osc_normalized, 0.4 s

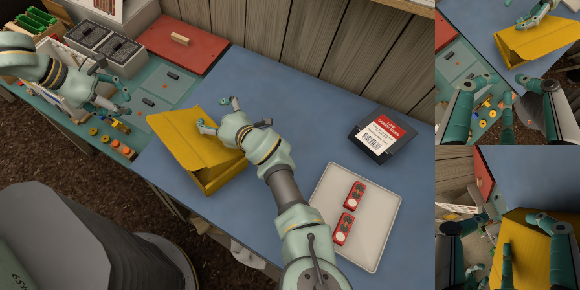R 605 4 900, 23 82 -52, -78 -17 -60, 72, tips 0 -44 147, 38 22 146, -38 21 147. L 442 164 993, 43 -36 -83, -17 -93 31, 31, tips 0 23 146, 20 -12 146, -20 -12 146. Base. Camera 313 -292 1524, 32 34 -88, 65 -76 -5

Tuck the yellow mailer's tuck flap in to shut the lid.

[0.002, -0.003, -0.001, 0.000, 0.000, 0.000, -0.04, 0.000, 0.000, 0.000, 0.000, 0.000, 0.000, 0.000, 0.000, 0.000, -0.249, -0.537, 0.204, 0.244, 0.504, 0.294, 0.65, 0.000, -0.019, -0.001, -0.020, 0.011, -0.002, 0.024, 0.013, -0.003, 0.000, 0.000, 0.000]
